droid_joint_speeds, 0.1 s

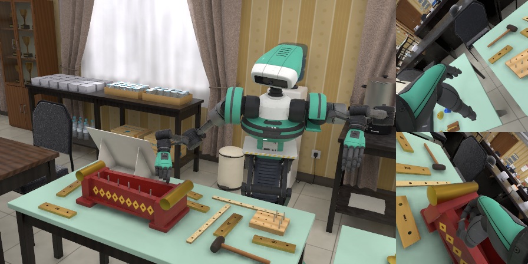R joints -2 42 30 108 63 -76 -26, 449 -448 140, 8 1 -100, 95 31 8, 0, tips 17 36 106, 19 55 108, 6 45 64, -10 42 58, -22 41 52. L joints 59 92 -34 128 86 -68 25, 437 300 320, 0 0 -100, -97 24 0, 96, tips 15 12 123, 21 -106 124, 4 -106 125, -13 -107 122, -28 -104 102. Torso joints 229. Base. Camera 1902 -36 867, -94 -18 -30, -20 98 4

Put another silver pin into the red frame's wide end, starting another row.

[0.05, 0.09, 0.05, 0.11, 0.05, -0.15, 0.15, 0.97, 0.000, -0.010, 0.004, 0.000, 0.000, 0.000, 0.000, 0.000, 0.000, 0.000, 0.000, 0.000, 0.000, 0.000, 0.000, 0.00, 0.00, 0.00, 0.00, 0.00, 0.00, 0.00, 0.00, 0.000, 0.000, 0.000, 0.000, 0.000, 0.000, 0.000, 0.000, 0.000, 0.000, 0.000, 0.000, 0.000, 0.000, 0.000, 0.000, 0.000, 0.000, 0.00]
